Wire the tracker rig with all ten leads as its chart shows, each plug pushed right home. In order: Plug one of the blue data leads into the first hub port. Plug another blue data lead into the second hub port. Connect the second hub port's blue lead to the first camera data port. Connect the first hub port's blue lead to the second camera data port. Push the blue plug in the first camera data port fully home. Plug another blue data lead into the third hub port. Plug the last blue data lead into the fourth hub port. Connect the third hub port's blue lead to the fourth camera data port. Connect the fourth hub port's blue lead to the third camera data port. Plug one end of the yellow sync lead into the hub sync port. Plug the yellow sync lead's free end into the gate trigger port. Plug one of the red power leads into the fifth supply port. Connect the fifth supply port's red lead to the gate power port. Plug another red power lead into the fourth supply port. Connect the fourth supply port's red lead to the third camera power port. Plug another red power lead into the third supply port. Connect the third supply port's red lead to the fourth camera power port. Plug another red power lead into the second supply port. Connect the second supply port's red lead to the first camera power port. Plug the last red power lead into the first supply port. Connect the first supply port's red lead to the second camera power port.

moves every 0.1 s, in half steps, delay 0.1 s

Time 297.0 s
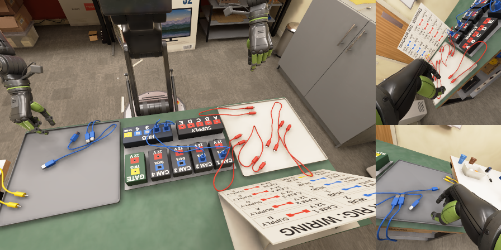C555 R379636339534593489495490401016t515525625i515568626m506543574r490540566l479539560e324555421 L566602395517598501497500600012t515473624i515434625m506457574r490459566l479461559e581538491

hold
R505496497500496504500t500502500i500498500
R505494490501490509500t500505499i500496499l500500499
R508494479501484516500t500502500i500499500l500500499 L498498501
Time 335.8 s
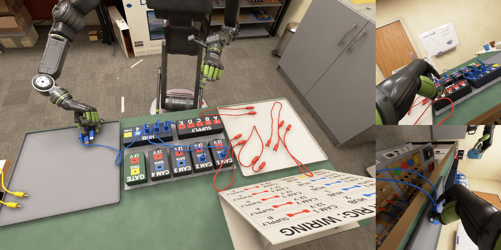C555 R412649344521564426596500528012t515528624i515567626m506543574r490541566l479539559e387587438 L519614378473569432494569572012t515473624i515434625m506457574r490459566l479461559e564621494

hold
R504500500t501498501
hold
Rt501497501
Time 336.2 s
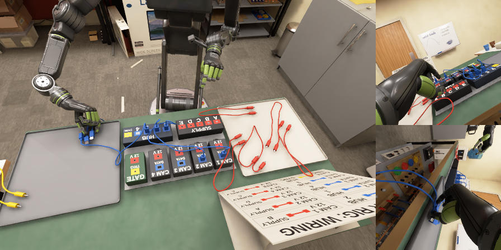C555 R412649344521564426596500528012t515528624i515567626m506543574r490541566l479539559e387587438 L519614378473568432494569572012t515473624i515434625m506457574r490459566l479461559e564621494

Rt501500500i500494500
hold
Ri500494500
Ri501493500
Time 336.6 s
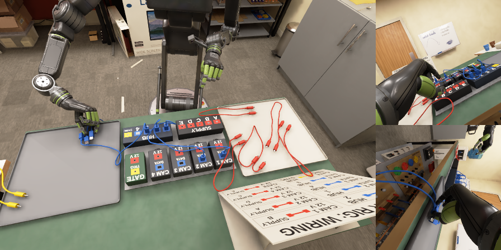C555 R412649344521564426596500528009t515528624i515562626m506543574r490541566l479539559e387587438 L519614378473569432494569572012t515473624i515434625m506457574r490459566l479461559e564621494

Ri501494500
Ri501493500
Rt501506499i501493498
Rt501514497i502486495m500500497r500500498l500500498
